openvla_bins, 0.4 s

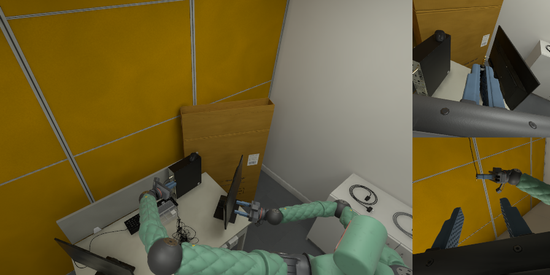R 181 403 1336, -96 -20 19, -28 60 -75, 55. L -200 282 1406, 56 -24 79, 81 37 -46, 6. Camera 1702, 1 -78 -63

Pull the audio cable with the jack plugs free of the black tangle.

128 128 128 128 128 128 127 129 115 118 133 134 128 0
